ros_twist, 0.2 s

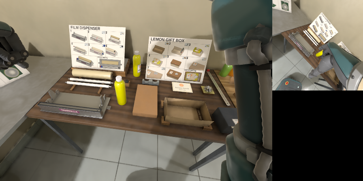R 329 205 424, 0 0 -100, 100 0 0, 72, tips 15 -12 123, 15 106 124, 6 43 74, -10 40 67, -22 39 60. Base. Head -8 45. Camera 132 -12 560, 70 -10 -71, -15 -99 0

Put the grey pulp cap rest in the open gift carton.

twist: {linear: {x: 0.002, y: 0.004, z: -0.001}, angular: {x: 0.00, y: 0.00, z: 0.00}}
gripper: {position: 0.072}
thumb: {thumb_x: 0.000, thumb_y: 0.000, thumb_z: 0.000}
index: {index_x: 0.000, index_y: 0.000, index_z: 0.000}
middle: {middle_x: 0.000, middle_y: 0.000, middle_z: 0.000}
ring: {ring_x: 0.000, ring_y: 0.000, ring_z: 0.000}
little: {little_x: 0.000, little_y: 0.000, little_z: 0.000}
cmd_vel: {linear: {x: 0.167, y: 0.238}, angular: {z: -0.11}}
head: {pan: 0.00, tilt: 0.00}
